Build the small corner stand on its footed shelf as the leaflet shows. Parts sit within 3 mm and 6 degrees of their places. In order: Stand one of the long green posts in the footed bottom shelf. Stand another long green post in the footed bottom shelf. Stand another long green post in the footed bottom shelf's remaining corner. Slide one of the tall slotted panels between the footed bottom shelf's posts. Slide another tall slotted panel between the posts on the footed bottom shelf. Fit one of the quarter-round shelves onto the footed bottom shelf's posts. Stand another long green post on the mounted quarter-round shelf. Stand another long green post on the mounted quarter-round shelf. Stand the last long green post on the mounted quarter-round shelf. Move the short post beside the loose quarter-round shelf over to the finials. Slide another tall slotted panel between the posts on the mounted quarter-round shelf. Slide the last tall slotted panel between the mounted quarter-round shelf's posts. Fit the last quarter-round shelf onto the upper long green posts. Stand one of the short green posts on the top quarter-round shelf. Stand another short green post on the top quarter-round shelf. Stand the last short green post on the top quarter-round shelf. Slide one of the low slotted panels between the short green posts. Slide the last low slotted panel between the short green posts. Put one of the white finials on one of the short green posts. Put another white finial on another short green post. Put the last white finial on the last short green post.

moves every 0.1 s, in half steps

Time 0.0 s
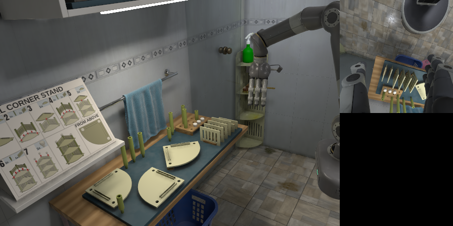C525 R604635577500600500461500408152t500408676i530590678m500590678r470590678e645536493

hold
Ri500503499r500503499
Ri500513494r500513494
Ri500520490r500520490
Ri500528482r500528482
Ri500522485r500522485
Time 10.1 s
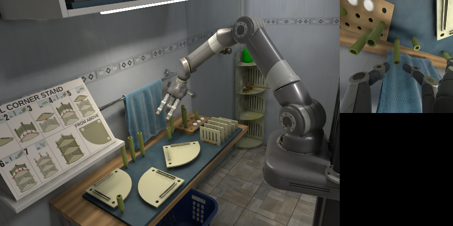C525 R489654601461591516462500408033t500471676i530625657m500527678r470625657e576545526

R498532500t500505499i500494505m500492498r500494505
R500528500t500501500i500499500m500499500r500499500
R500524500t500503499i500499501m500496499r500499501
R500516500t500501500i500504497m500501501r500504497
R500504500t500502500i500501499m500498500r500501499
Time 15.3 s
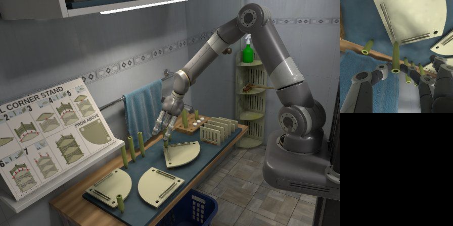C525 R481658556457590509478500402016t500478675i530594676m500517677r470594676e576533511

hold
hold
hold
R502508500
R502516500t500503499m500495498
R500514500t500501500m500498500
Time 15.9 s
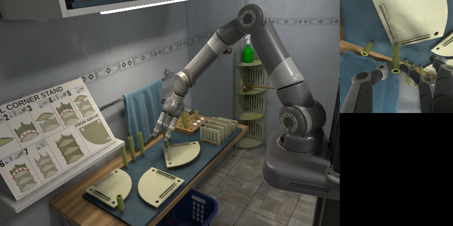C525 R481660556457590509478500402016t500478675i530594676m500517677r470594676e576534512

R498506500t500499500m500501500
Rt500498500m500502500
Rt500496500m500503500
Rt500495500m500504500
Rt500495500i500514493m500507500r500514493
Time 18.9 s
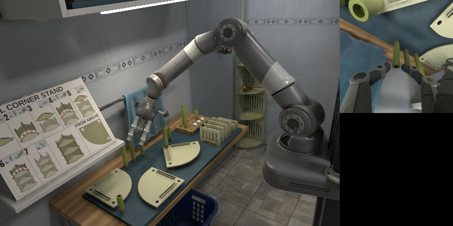C525 R450659548458591506486500401025t500474675i530623659m500522677r470622659e556544510

R500524500t500503499i500499501m500496499r500499500
R500514500t500501501i500502498m500502501r500503498
Rt500501500m500498500r500501500
Rt500500501m500502501r500501499
Rt500503500m500497500
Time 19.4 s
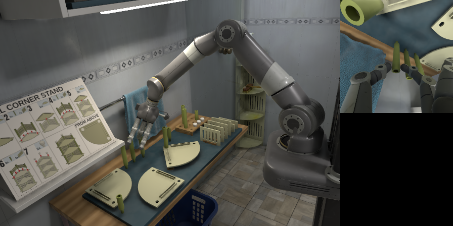C525 R450661548458591506486500401023t500475676i530622660m500521677r470625657e555545511

Rt500504500m500496500
Rt500505500m500496500
Rt500499500m500501500
Rt500502499i500502498m500496498r500504496
Rt500505498i500499501m500491497r500501499
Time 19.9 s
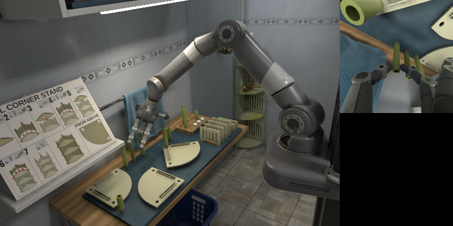C525 R450661548458591506486500401019t500477676i530621660m500519677r470619662e556545511

R500498500t500507497i500494504m500489496r500497503
R500486500i500492506r500494504
R500472500t500507498i500492506r500494504
R500466500i500492505r500494504
R500466500i500492505r500492505
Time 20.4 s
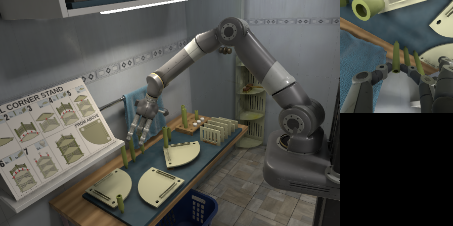C525 R450655548458590506486500401016t500478675i530610668m500518677r470611668e557543510

R500480500i500492505r500492505
Ri500492505r500492505
Ri500492505r500493504
hold
R504496498
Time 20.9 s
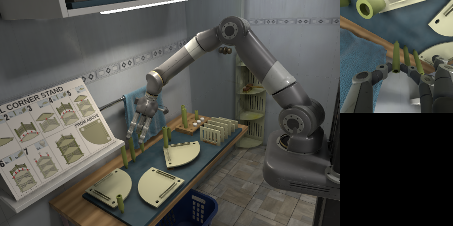C525 R450654548458591506486500401016t500478675i530599675m500518677r470600674e558542510

R519486486500498500500
R536474471t500505498m500492497r500498501
R554472457500496500500m500493498
R568478448500494500500
R575484443498494500500
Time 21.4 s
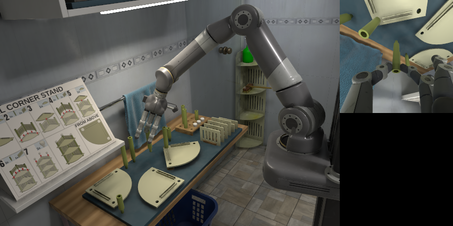C525 R461649539457590505489501401017t500478675i530599675m500518677r470598675e568533504

R575486441498494500500r500499500
R575490441500494498500
R573494441500494498500r500499500
R565502446498496500500r500497501
R554508457498496500500
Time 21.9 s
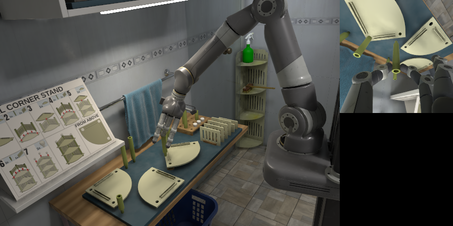C525 R483647522456590503494501400017t500478675i530599675m500518677r470596676e583523493

R532510475
R511508491
R502506498
hold
hold
hold
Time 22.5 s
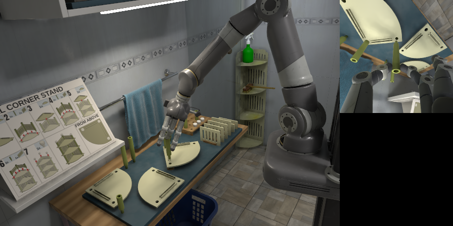C525 R486648520457590502495500400017t500478675i530599675m500518677r470595676e586522491

hold
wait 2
R500506498
R500514496
R502522496
R502526498
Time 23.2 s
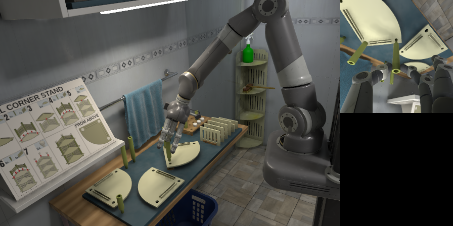C525 R486652519457590502495500400017t500478675i530599675m500518677r470595676e584522492

R500526500
R500524500
R500520500
R502518500
R500512500
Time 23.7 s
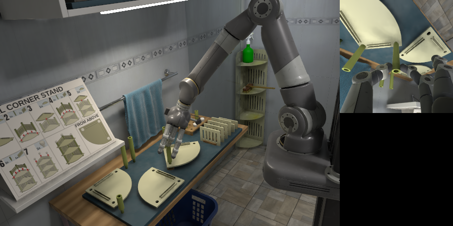C525 R486658519457590502495500400017t500478675i530599675m500518677r470595676e581524496

R500506500
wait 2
R500500502
hold
R500502500
R500508500
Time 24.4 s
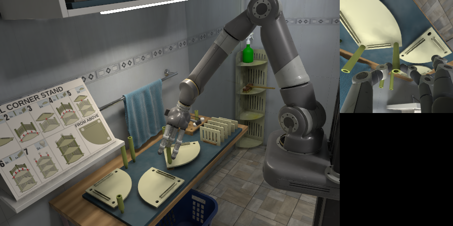C525 R486659520457590502495500400017t500478675i530599675m500518677r470595676e581525497

R500516500t500503499m500495498
R500514500t500501500m500498500
Rt500499500m500501500
Rt500498500m500502500
Rt500497500m500503500
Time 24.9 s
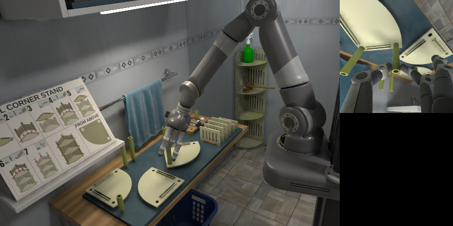C525 R486661520457590502495500400020t500477675i530599675m500520678r470595676e580526498

Rt500495500m500504500
Rt500494500i500513492m500506500r500515492
R500500500i500519488m500506500r500517491
Ri500519487r500517490
R500494500i500512491r500516489
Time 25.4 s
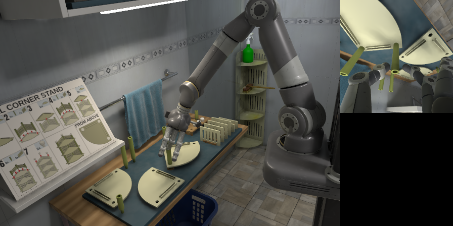C525 R486661520457590502495500400033t500471675i530617664m500527678r470611667e579526498

R500474500i500506495r500514490
R503454506i500508493r500510492e519484470
R508448525500502500500i500505496r500505496e524484474
R512456549500506500500i500505496r500502498e523490490
R519472577500514500500r500503497e516498505
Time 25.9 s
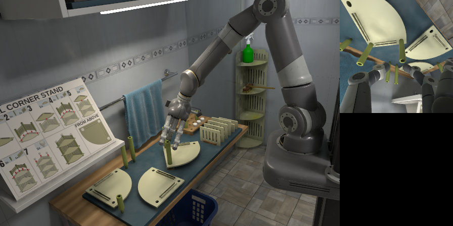C525 R488650527457590504492500400034t500470675i530623658m500527678r470623658e585522493

R522486590500520498500
R525494596500524498500i500502498
R525494598500526500500
R525496598500526500500
R525496596500526500500
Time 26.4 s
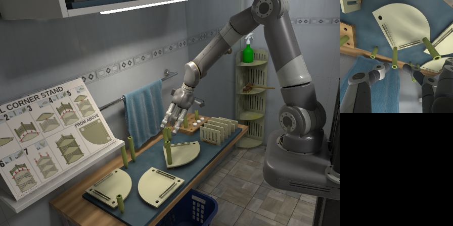C525 R494648551459590512471500404034t500470675i530623659m500527678r470625657e586524498

R525498596500526500500
R525496598502524500500
R525496596502524500500
R525496596502526500500
R525498596502526500500
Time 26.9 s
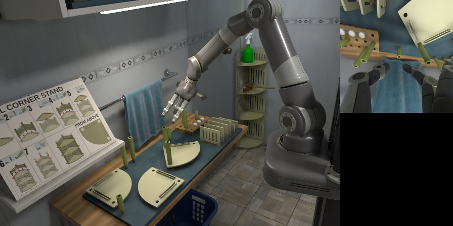C525 R502647581463590522447499415034t500470675i530623659m500527678r470625657e584528506

R523500596502526500500
R525502598500524500500
R522506592500520500500
R519512577502514500500
R513516555502508500500
